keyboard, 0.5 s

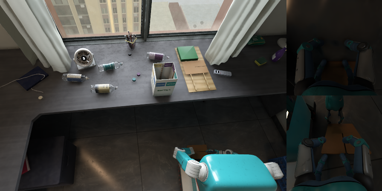R 771 1798 317, -73 68 4, 52 52 68, 53, tips 0 -36 123, 36 0 123, 0 30 122, -36 0 123. L 551 1916 332, -1 100 0, -66 -1 75, 69, tips 0 42 123, 42 0 123, 0 -41 123, -41 0 123. Base. Camera 1930, 3 87 50, 100 -4 0

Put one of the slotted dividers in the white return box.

R> a7 r18 w1 j6 z10 middle 0 5 0 ring 1 0 0 L> d1 r1 z6
